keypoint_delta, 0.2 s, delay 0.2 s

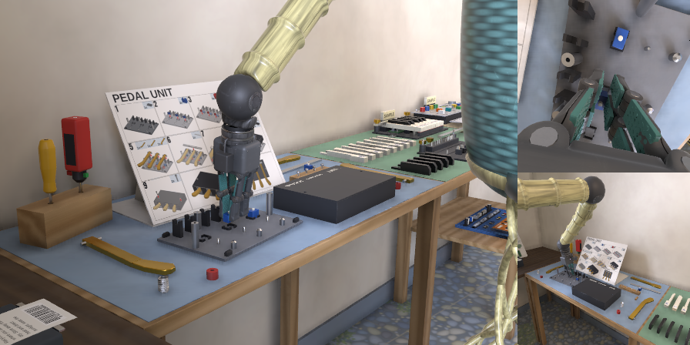R -49 384 1176, -6 99 13, 80 12 -59, 13. Camera 432, 0 26 97, 100 0 0

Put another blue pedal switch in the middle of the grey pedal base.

R500507501506500498498499504
